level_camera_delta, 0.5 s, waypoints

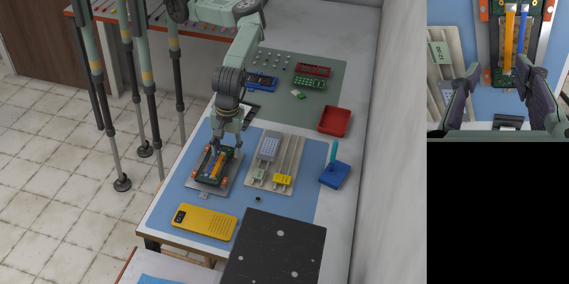R 31 852 870, 0 100 1, -94 0 33, 51. Base. Camera 926, -1 69 73, 100 1 0

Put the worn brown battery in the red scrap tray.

R467503482499500500500 B500500500
